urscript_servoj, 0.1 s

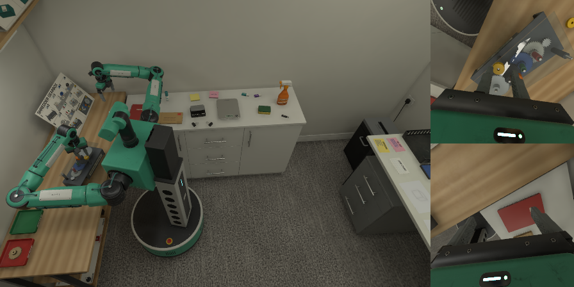R joints 114 79 -90 111 -77 110 -141, 457 -464 214, 1 0 -100, -8 -100 0, 110. L joints 98 22 -76 121 104 -101 -132, 400 21 168, 1 0 -100, 79 61 1, 36. Torso joints 519. Base. Camera -552 720 1406, 13 -60 -79, -98 -20 0
servoj([1.9964, 1.3810, -1.5650, 1.9355, -1.3389, 1.9276, -2.4683]) # right
rq_move(0) # right
servoj([1.7037, 0.3880, -1.3250, 2.1074, 1.8220, -1.7596, -2.2975]) # left
rq_move(172) # left
set_torso([0.519])
set_base([0.000, 0.000, 0.0000])

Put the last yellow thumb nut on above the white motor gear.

servoj([1.9983, 1.3782, -1.5637, 1.9340, -1.3372, 1.9304, -2.4664]) # right
servoj([1.7476, 0.4974, -1.3317, 2.1226, 1.8661, -1.7552, -1.9565]) # left
set_torso([0.518])
